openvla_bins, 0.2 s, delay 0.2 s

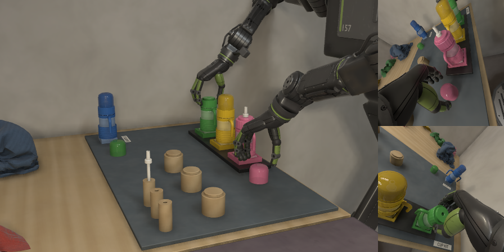R 67 -83 1473, -1 96 29, -98 6 -21, 46, tips 13 17 124, 22 77 126, 3 78 126, -12 70 122, -27 71 109. L 181 81 1137, 0 96 28, 78 18 -60, 62, tips 15 -8 124, 21 -85 126, 4 -85 126, -13 -86 122, -28 -88 109. Base. Camera 470, -1 -96 -28

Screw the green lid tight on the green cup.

128 128 128 128 149 134 82 129 128 128 128 128 128 128 128 128 128 126 127 128 128 128 128 128 128 128 128 128 164 128 128 128 128 128 128 128 128 128 128 128 128 128 128 128 128 128 128
